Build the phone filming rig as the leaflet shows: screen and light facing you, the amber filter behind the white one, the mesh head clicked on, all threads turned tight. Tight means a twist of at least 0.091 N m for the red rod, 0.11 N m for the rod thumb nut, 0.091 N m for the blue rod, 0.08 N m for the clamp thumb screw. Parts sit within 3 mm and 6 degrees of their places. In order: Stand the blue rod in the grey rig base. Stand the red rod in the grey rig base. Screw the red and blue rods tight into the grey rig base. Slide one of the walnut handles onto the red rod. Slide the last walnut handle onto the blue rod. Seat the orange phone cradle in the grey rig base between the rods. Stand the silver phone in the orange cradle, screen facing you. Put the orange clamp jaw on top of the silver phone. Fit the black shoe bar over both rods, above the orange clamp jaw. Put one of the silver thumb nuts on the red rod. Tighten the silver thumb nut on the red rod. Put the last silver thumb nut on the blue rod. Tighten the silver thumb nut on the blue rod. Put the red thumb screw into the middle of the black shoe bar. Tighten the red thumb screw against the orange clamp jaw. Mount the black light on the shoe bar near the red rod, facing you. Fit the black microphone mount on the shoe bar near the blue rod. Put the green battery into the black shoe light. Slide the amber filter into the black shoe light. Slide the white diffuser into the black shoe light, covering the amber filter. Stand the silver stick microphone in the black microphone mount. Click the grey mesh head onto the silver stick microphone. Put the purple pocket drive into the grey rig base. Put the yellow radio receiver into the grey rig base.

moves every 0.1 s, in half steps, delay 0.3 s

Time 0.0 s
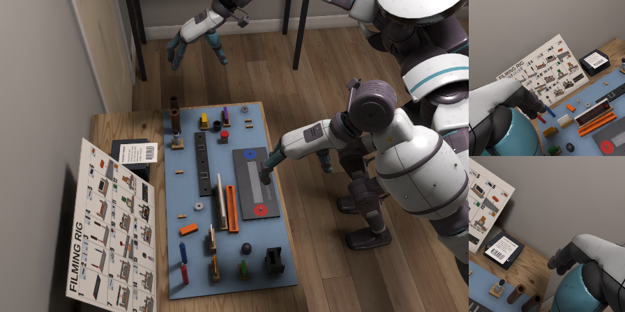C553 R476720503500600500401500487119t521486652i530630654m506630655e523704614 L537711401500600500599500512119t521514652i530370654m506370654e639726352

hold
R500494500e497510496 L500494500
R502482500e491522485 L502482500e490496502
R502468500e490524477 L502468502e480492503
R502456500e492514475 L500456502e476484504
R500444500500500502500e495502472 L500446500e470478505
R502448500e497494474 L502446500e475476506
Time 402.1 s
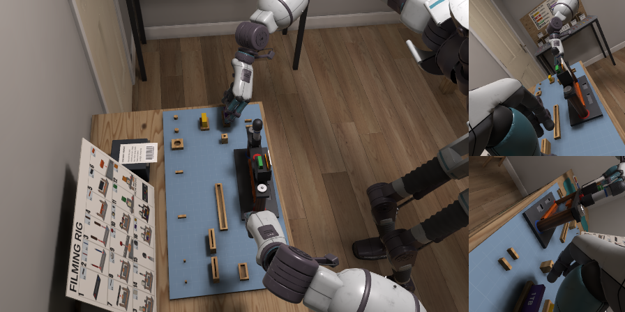C553 R496779510451587494512500401042t522515653i522600655m508554592e590697617 L517746373492598520534521408037t521471653i534414655m509413654e629722299

hold
Rt500502500i500498500
Rt500505500i500495500
hold
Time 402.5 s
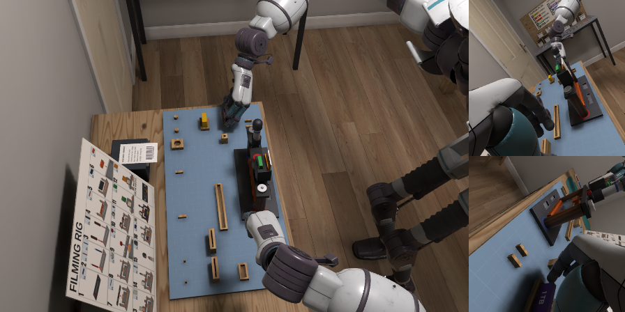C553 R496783510451587494512500401043t522514653i522602654m508554593e589699617 L517746373492598520534521408037t521471653i534414655m509413654e629722299

Rt500505500i500495500
Rt499504500i500495500
Rt499504500i500495500
Rt500504500i500499500
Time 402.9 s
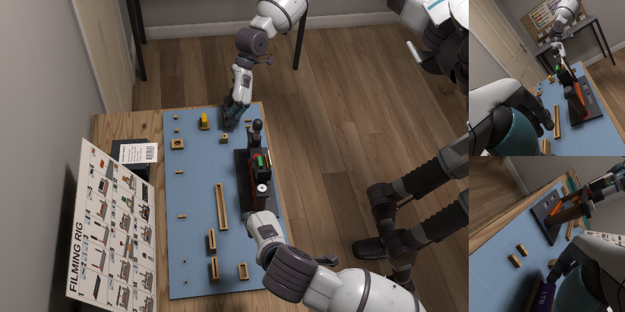C553 R496783510451587494512500401037t522518653i522597654m508554593e589699617 L517746373492598520534521408037t521471653i534414655m509413654e629722299

Ri500496500m500500499
Rt501509499i501491499m500500496
Rt501513498i502486498
Rm500500496
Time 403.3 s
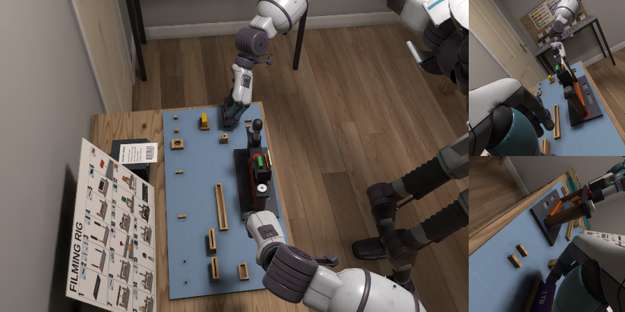C553 R496783510451587494512500401033t521521653i522595655m508554593e589699617 L517746373492598520534521408037t521471653i534414655m509413654e629722299

Rt501515498i502485498m500500496
Rm500500496
Rm500500496
Rm500500496
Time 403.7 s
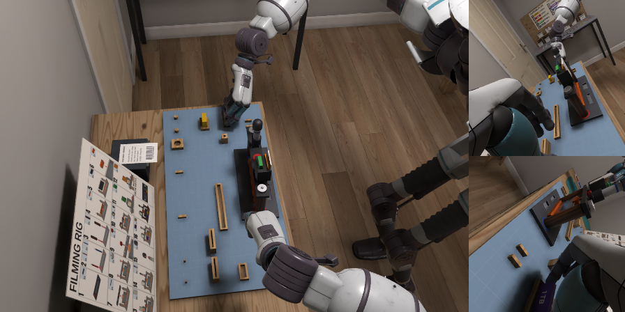C553 R496783510451587494512500401031t522522653i522593655m508554588e589699617 L517746373492598520534521408037t521471653i534414655m509413654e629722299

hold
R500492500m500500496
R500482500
R500474500
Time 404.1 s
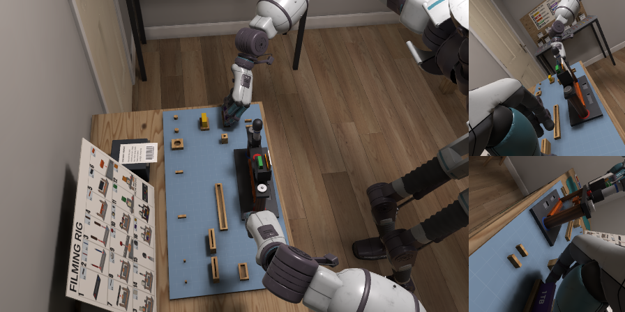C553 R496783510451587494512500401031t522522653i522593655m508554583e589699617 L517746373492598520534521408037t521471653i534414655m509413654e629722299

R506472499m500502498e507486505
R538476495500502500500e525486516
R574482491e541490523
R599486485500502500500e552494529
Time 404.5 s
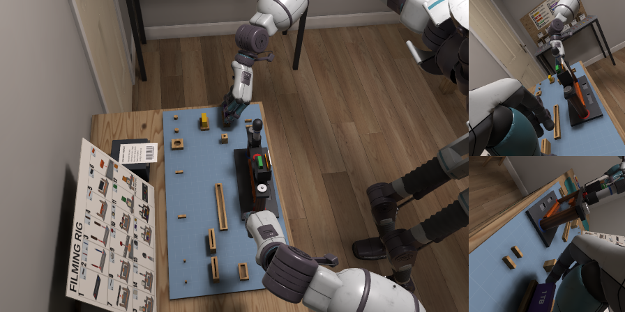C553 R496779510450587494512500401031t522522653i522593655m509554580e590698617 L517746373492598520534521408037t521471653i534414655m509413654e629722299

R605486475500502500500
R598488456500502500500
R582492435500502498500
R556498413
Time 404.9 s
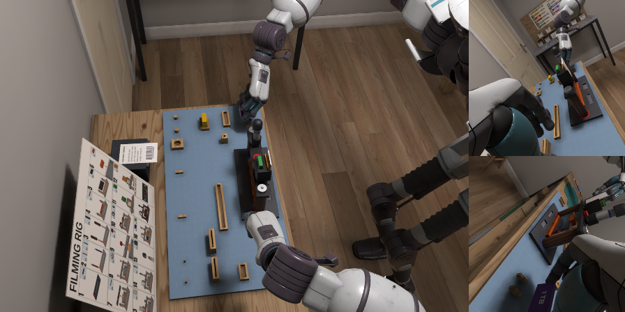C553 R512775507450586495511500401032t522522653i522593655m508556578e597696622 L517746373492598520534521408037t521471653i534414655m509413654e629722299

R533502397e419496455
R517502389
R511502388
R509504389
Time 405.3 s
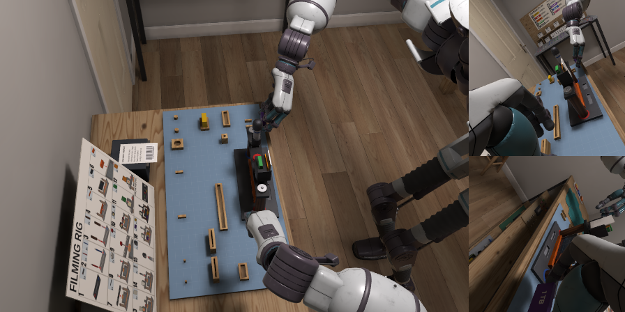C553 R528774492450587496509500400032t522522653i522593655m508556578e597697621 L517746373492598520534521408037t521471653i534414655m509413654e629722299

R507504389e404518415
R507504389e409520410
R505506389e417526407
R503508392e422524404
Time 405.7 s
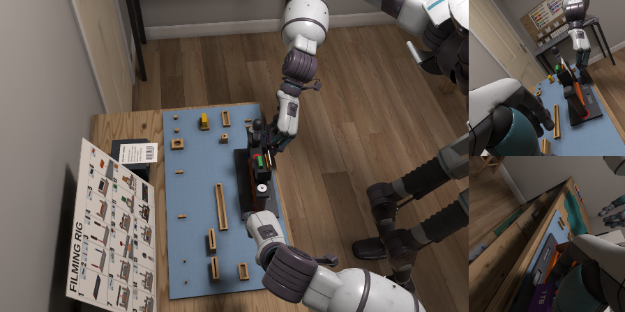C553 R530775469451587496509501400032t522522653i522593655m508556578e576699607 L517746373493598520534521408037t521471653i534414655m509413654e629722299

R500510398 Le502496498
R498512417
R494512440
R495512470
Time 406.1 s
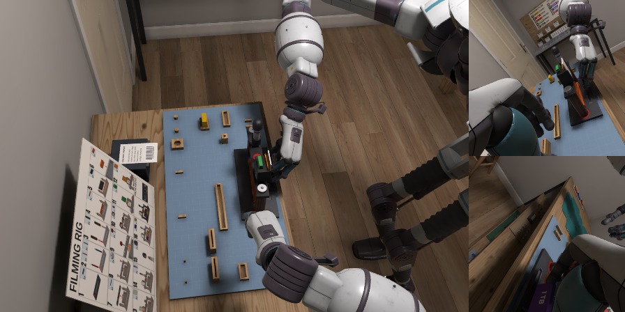C553 R531776446451587496509500400032t522522653i522593655m508556578e557703588 L517746373493598520534521408037t521471653i534414655m509413654e629722299

R498504490
R500500500
hold
hold
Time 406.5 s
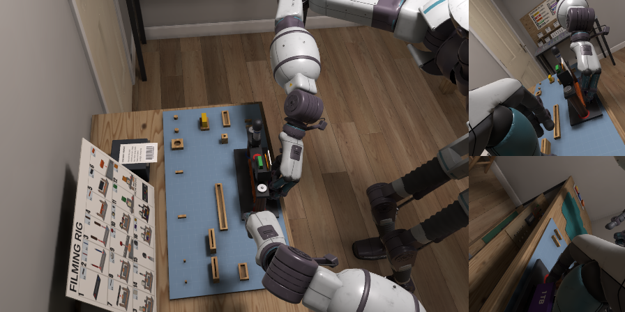C553 R529778435451587496509501400032t522522653i522593655m508556578e549706575 L517746373493598520534521408037t521471653i534414655m509413654e629721299

R500504500502504498500
R498508502501506496500
R500510500502504498500
R500510500
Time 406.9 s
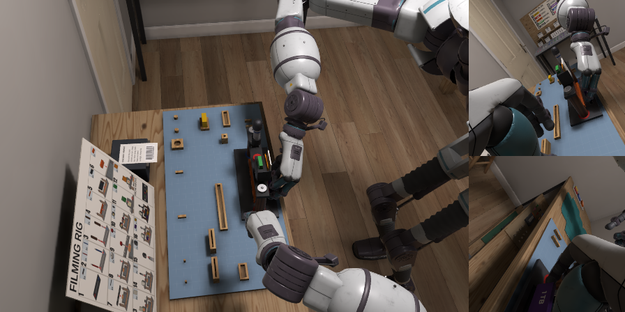C553 R530778435451587496509500400032t522522653i522593655m508556578e549707575 L517746373492598520534521408037t521471653i534414655m509413654e629721299

R500510500
R498510500
R500510500
R500510500
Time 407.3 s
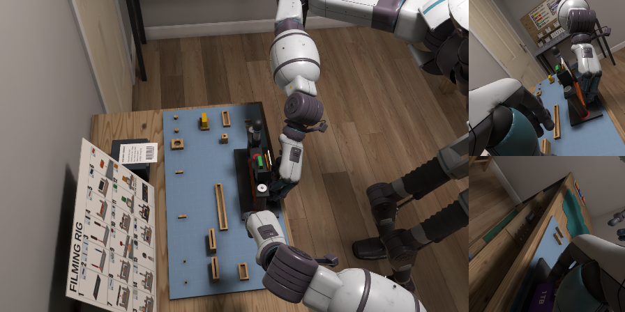C553 R530781435452588498507501400032t522522653i522593655m508556578e548708574 L517746373492598520534521408037t521471653i534414655m509413654e629721299

R500508500
hold
R500500500t503515498
hold
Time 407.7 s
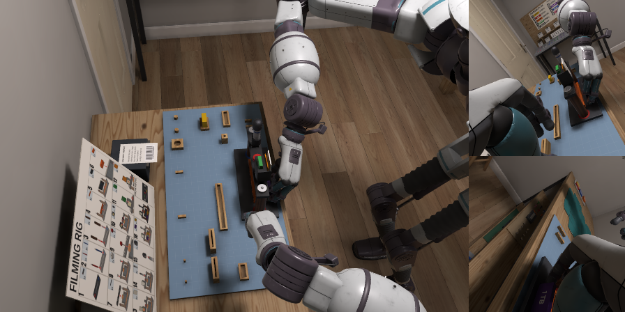C553 R529782435452588498507501400032t521522653i522593655m508556578e548710574 L517746373492598520534521408037t521471653i534414655m509413654e629721299

hold
hold
hold
hold
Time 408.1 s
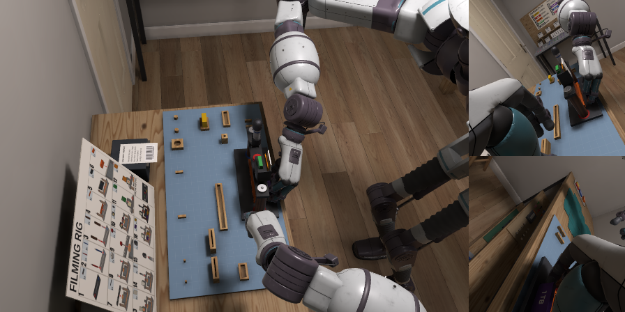C553 R529782435452588498507501400032t522522653i522593655m508556578e549710574 L517746373492598520534521408037t521471653i534414655m509413654e629721299

Rt501510499i501491499
Rt500502500i500498500
R500500500t500499500i500501500
hold
Rt500499500i500501500
hold
Rt501496500i500504500
Rt500494500i500507500m500499505
Rt500495500m500498509
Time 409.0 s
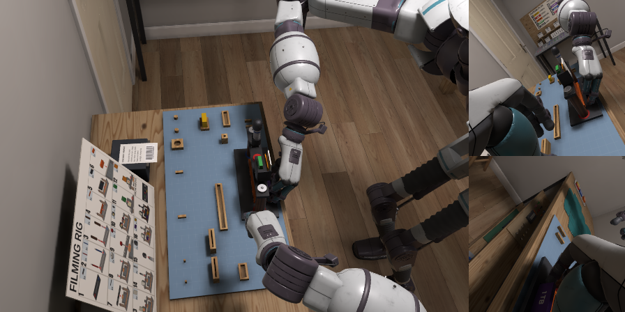C553 R530782435452588498507501400036t522520653i522595655m508556578e548710574 L517746373492598520534521408037t521471653i534414655m509413654e629721299

Rt499498500i500503500m500498509
Rm500499508
Rt500501500m500500506
Rt500501500
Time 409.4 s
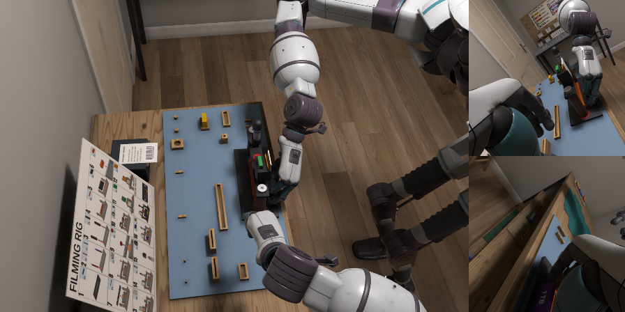C553 R529782435452588498507501400043t522514654i522601655m508554585e548710574 L517746373492598520534521408037t521471653i534414655m509413654e629721299

hold
R500490502
R500462502
R504442513500498500500t500502500i500498500m500500501
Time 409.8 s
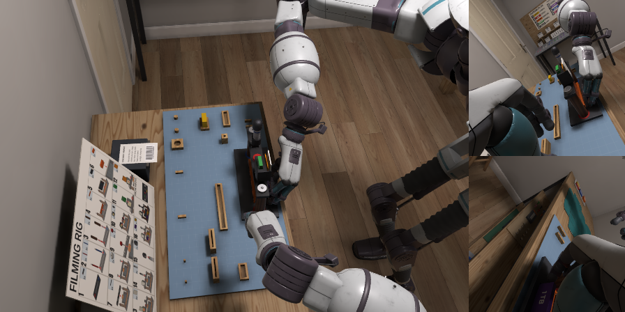C553 R529782435452588498507501400042t522515653i522601655m508554592e548710574 L517746373492598520534521408037t521471653i534414655m509413654e629721299

R512448547498494502500t500505500i500495500
R517468582498492502500t500504500e554462588
R511482608498494502500t500503500m500500499
R502492615500496500500t500499500m500501500
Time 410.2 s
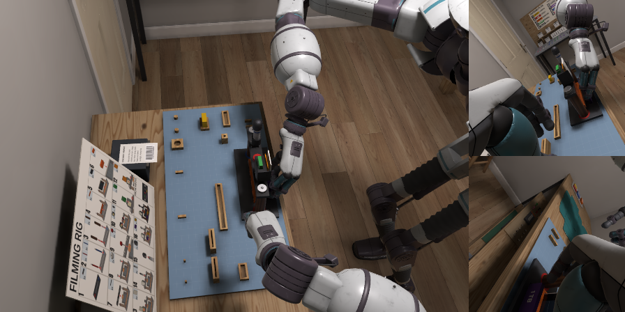C553 R530774437452587497508501400041t521516654i522600655m508554593e549705575 L517746373492598520534521408037t521471653i534414655m509413654e629721299

R494496617500498500500t500500499
R490496616e598476594
R488498618t500501500e600474584
R486496618m500499500
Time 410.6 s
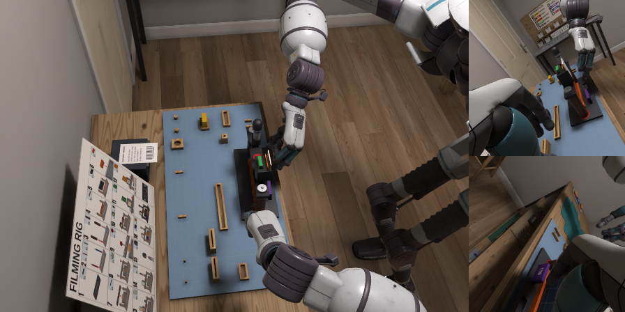C553 R532770459450586494512500401036t522519654i522597655m508555593e564700596 L517745373492598520534521408037t521471653i534414655m509413654e629721299

R486498618
R475496614
R455500603
R429504584e533496516
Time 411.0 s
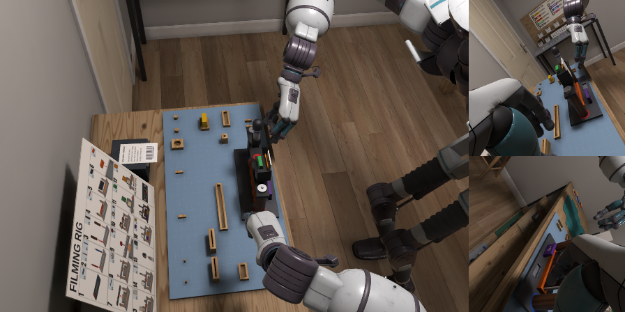C553 R530769483450586493512500401036t521519653i522597655m508554593e585695614 L517746373492598520534522408037t521471653i534414655m509413654e629721298

R406508553e489494494
R389508526e453492476
R383512506e433494463
R384510496e428494458
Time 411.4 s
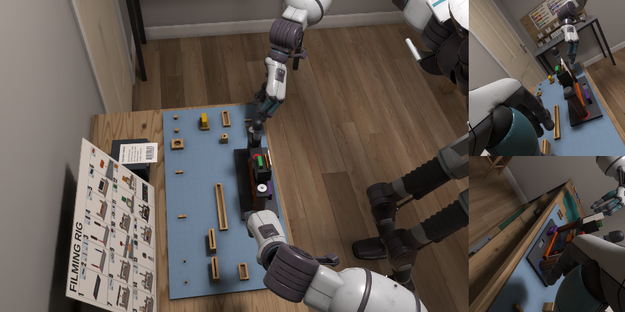C553 R519769503450586493513499401035t522520653i522596655m508554593e601696623 L517745373492598520534521408037t521471653i534414655m509413654e629721299

R387510494e427502452
R395506494e435506455
R414506497e451506464
R439508499e467506475
